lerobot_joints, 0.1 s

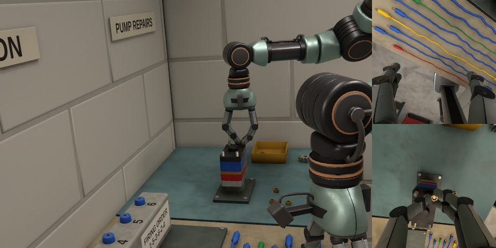R joints 7 36 83 36 -91 -169, 448 -469 142, 0 0 -100, -97 25 0, 1, tips 0 -13 145, 12 7 146, -12 4 146. L joints 24 0 77 0 -101 90, 545 237 162, 0 0 -100, 0 -100 0, 126, tips 0 75 145, 12 -74 147, -12 -74 147. Torso joints 897. Base. Camera 789 687 521, -15 -95 -26, -98 18 -8
{"right_j1.pos": 7.1, "right_j2.pos": 36.4, "right_j3.pos": 82.9, "right_j4.pos": 36.2, "right_j5.pos": -91.5, "right_j6.pos": -169.4, "right_grip.pos": 1, "right_thumb_x.pos": 0.0, "right_thumb_y.pos": -12.8, "right_thumb_z.pos": 145.2, "right_index_x.pos": 11.5, "right_index_y.pos": 7.1, "right_index_z.pos": 146.2, "right_middle_x.pos": -11.5, "right_middle_y.pos": 4.1, "right_middle_z.pos": 145.9, "left_j1.pos": 23.9, "left_j2.pos": -0.1, "left_j3.pos": 77.4, "left_j4.pos": -0.1, "left_j5.pos": -101.3, "left_j6.pos": 90.0, "left_grip.pos": 100, "left_thumb_x.pos": 0.0, "left_thumb_y.pos": 75.1, "left_thumb_z.pos": 145.4, "left_index_x.pos": 11.5, "left_index_y.pos": -74.1, "left_index_z.pos": 146.5, "left_middle_x.pos": -11.5, "left_middle_y.pos": -74.1, "left_middle_z.pos": 146.5, "t1.pos": 897.2, "forward.pos": 0.0, "left.pos": 0.0, "turn_left.pos": 0.0}

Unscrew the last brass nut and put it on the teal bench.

{"right_j1.pos": 6.8, "right_j2.pos": 36.8, "right_j3.pos": 83.3, "right_j4.pos": 36.6, "right_j5.pos": -91.4, "right_j6.pos": -155.5, "right_grip.pos": 3, "right_thumb_x.pos": 0.0, "right_thumb_y.pos": -14.3, "right_thumb_z.pos": 145.2, "right_index_x.pos": 11.5, "right_index_y.pos": 9.2, "right_index_z.pos": 146.2, "right_middle_x.pos": -11.5, "right_middle_y.pos": 6.6, "right_middle_z.pos": 145.9, "left_j1.pos": 23.9, "left_j2.pos": -0.1, "left_j3.pos": 77.5, "left_j4.pos": -0.2, "left_j5.pos": -101.3, "left_j6.pos": 90.0, "left_grip.pos": 100, "left_thumb_x.pos": 0.0, "left_thumb_y.pos": 75.2, "left_thumb_z.pos": 145.4, "left_index_x.pos": 11.5, "left_index_y.pos": -74.1, "left_index_z.pos": 146.5, "left_middle_x.pos": -11.5, "left_middle_y.pos": -74.1, "left_middle_z.pos": 146.5, "t1.pos": 897.2, "forward.pos": 0.0, "left.pos": -0.1, "turn_left.pos": 0.0}
